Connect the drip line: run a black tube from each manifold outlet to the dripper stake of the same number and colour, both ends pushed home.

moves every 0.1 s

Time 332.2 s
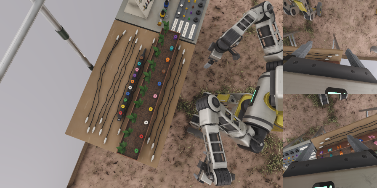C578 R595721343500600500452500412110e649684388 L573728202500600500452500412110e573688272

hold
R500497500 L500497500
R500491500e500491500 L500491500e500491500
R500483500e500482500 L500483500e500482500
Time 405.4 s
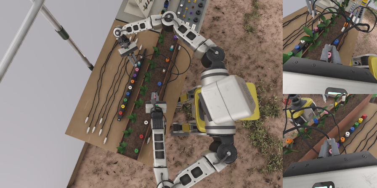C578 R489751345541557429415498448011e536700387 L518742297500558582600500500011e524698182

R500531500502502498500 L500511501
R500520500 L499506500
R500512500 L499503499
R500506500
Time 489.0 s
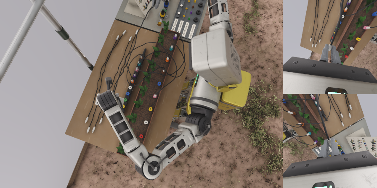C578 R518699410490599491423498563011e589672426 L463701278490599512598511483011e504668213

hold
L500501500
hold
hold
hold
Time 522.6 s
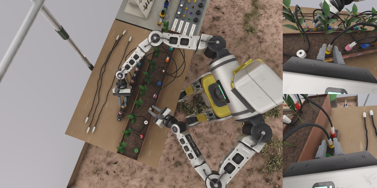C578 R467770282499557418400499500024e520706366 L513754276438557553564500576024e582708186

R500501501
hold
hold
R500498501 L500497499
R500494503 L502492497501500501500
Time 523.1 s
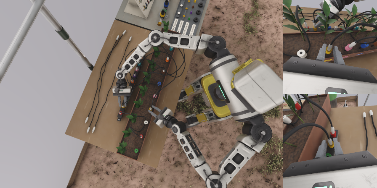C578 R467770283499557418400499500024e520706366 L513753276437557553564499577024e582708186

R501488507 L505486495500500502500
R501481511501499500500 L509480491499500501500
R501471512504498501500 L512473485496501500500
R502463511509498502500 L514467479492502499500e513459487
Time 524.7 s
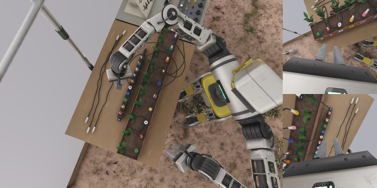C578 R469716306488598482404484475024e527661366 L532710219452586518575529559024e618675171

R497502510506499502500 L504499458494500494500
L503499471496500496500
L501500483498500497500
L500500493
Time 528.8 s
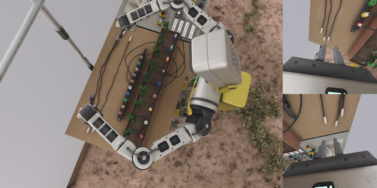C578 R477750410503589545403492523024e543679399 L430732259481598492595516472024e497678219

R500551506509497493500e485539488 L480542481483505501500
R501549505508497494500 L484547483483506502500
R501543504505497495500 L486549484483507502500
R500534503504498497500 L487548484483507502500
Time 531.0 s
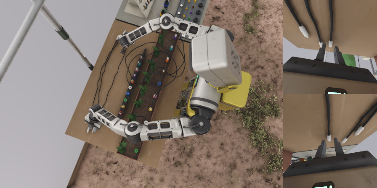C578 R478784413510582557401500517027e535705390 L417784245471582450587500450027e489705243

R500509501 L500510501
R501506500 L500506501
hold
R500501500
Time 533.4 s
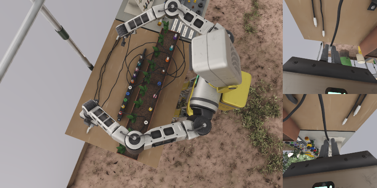C578 R483751412518581556402515510011e540685397 L424753252481591464589501455011e491686231

R519453504498495488500 L512452509516495492500
R519457503496496489500 L512453509516495492500
R519464501492498493500 L515455509517496492500
R519471498488500498500 L519457508517497493500
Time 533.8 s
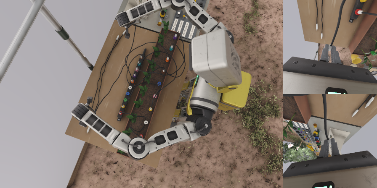C578 R491732413527581552405530502011e546675402 L430732256494599487592501461011e495678226

R520477495486502501500 L524460508517499494500
R520480493484504503500 L530463508517501494500
R520482492482505504500 L533465508518502495500
R520483493482505504500e528489517 L534466508518503495500
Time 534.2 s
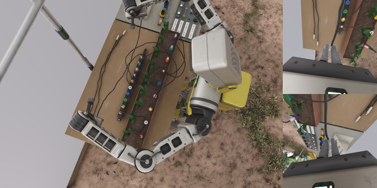C578 R500723410525592529404526500011e557671411 L442715260502599514592504461011e501675215

R520483493482504504500e528488515 L533468507517503495500
R520483492482504504500e528495516 L530471506516502495500
R520483492482504504500e528501516 L524477506513502496500
R520483493482504504500 L516484505509502498500
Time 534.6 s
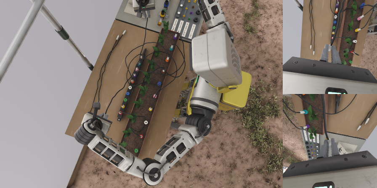C578 R509715407519598502402519499011e569668417 L455702262509593536591507459011e507676205

R520483493482504504500 L509492502505501498500
R520482493482505504500 L504497501
R520483493482504504500
R520483493482504504500
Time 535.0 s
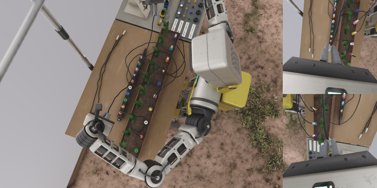C578 R518707404512596474401512501010e582671423 L458699263511591540591507458011e508676204

R520483493482504504500
R520482493482504504500
R519484493483504504500
R517485494484504504500
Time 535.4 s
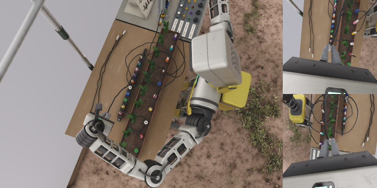C578 R527700401503586449400506505010e593676427 L458699263511591540591507458011e508676204

R514488495487503503500
R510492496492502502500
R505496498495501501500
hold
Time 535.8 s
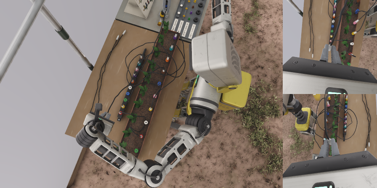C578 R532696399498578437400503508010e600679428 L458700263511591540591507458011e508676204

R500500500
hold
hold
hold
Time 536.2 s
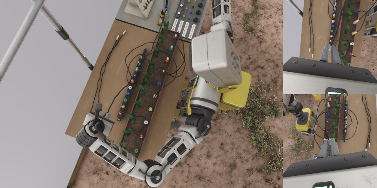C578 R532695399498577437400504508010e600680428 L458700263511591540591507458011e508676204

hold
hold
B499500505
B495500518
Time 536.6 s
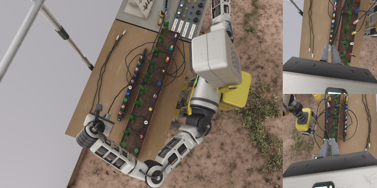C578 R531696398499577437400504506010e599680428 L458700262511591540591507459011e508676204

L500500498 B491500535
R500499498 B487499549
B484499559
B483499564
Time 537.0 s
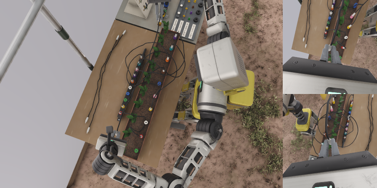C578 R521695385509577437401504491010e586679426 L472700239504591541596507474011e527676191

R500500500 L501500500 B483499564
B485499558
B488500547
B491500533
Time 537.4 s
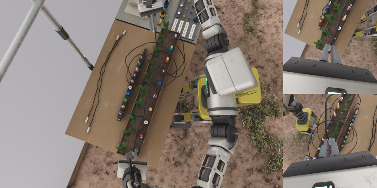C578 R514695370519577440403504474010e570679421 L490700217497591542599508491011e554676179

R500501501 L499500501 B496500516
R501500502 L499500502
L498500502
hold
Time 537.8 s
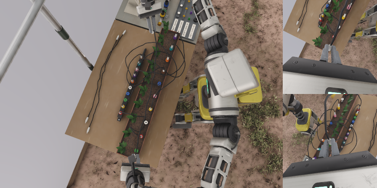C578 R514696370520577440404504473010e568680420 L491700216497591541599507492011e558676178

hold
hold
hold
R499502497498500501500 L498504500502500500500
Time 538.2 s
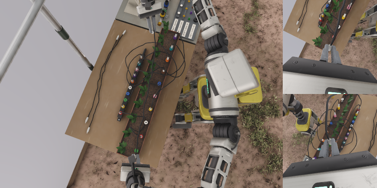C578 R514696369520577440404503473010e568680420 L491700216497591542599507492011e558676178

R499504492495501502500 L497509500505500499500
R499506486490502502500 L495517500510499498500
R499509482487502503500 L494525499513499498500
R498512478484502505500 L495534498515499497500
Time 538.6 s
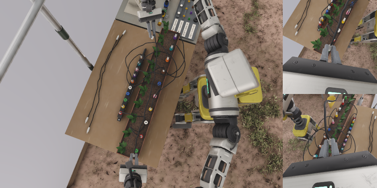C578 R513699363515568428403495475010e570683422 L489709216499583555600505494011e558681177

R498512475482502505500 L496540497517498497500
R498512475482503505500 L498544497518498497500
R497513475483503505500 L499546498517497498500
R495512474482503505500 L500545499514497498500
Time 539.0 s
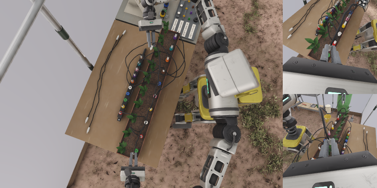C578 R512705351507546412403481482010e575689424 L488729215500566575600502499011e560691175

R493511472482503504500 L500542499512498498500
R487508469483503503500 L500535499508499499500e495513502
R481504466483503502500 L500528500504499499500e496507502
R475501463483503500500 L500519500
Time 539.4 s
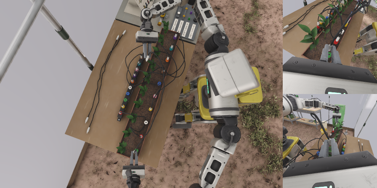C578 R505708337502522402404474493010e571692423 L488743215500558582600500501011e559698175

R470499461483503499500e464504485 L500511500
R468499460484503499500e461506482 L500505500
R469501461486503499500 L500503500
R472507464491502498500
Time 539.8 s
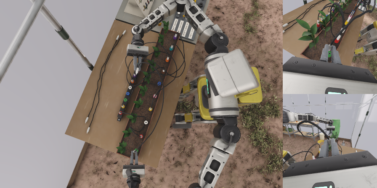C578 R491708319498499400403475502010e554695415 L488745215500558582600500501011e559699175

R475514468498501497500
R479524473506499496500
R482532477512498496500
R484537479516497496500
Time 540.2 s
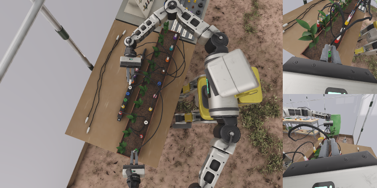C578 R482720308500510401402481498010e541698404 L488745215500558581600500501011e558699175

R485539480518497496500e475489472
R485539481519497496500e475488468
R485539481518497496500e476492465
R485539480518497495500
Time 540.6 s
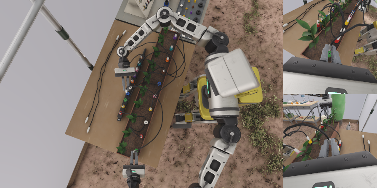C578 R476737299507537407401490488010e530695390 L488745215500558582600500501011e558698175

R485539481518497496500
R487538483516497496500
R489537486513498497500
R492532491508499498500
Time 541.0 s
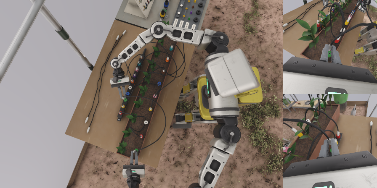C578 R470754292514556418402499483010e522697372 L488745215500558582600500501011e558698175

R496527495505499499500
R499519498
R500511499
R500506500
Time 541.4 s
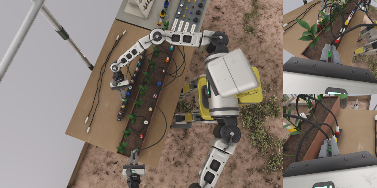C578 R469761291515558420402500482010e521702366 L488745215500558582600500501011e558698175

hold
hold
R500500500
hold
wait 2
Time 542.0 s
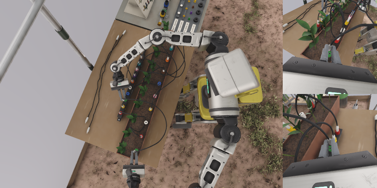C578 R469762291515558420402500482010e521702366 L488745215500558582600500501011e558698175

R503507503499500499500 L504507499501500500500
R505514505 L507513498502500500500
R504514505 L506513498502500500500
R503510503499500500500 L503510499
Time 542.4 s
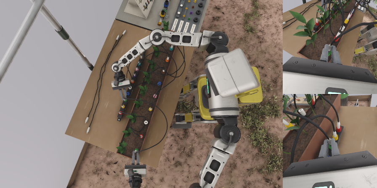C578 R471766293515557419402501482010e521705367 L490749214500556583600500500011e560700175

R501510501 L501510499
R500511500 L500511500
R500517500503500500500e499504491 L499516499498500500500
R500526501505500500500 L500524499495500499500
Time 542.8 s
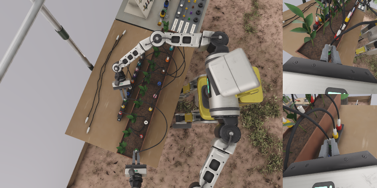C578 R471769293515556419402500482010e521708365 L490753214499556583600501501010e559702176

R500526501506500500500 L500524499495500499500
R500525501 L500525499495501498500
R500523501506500500500
hold
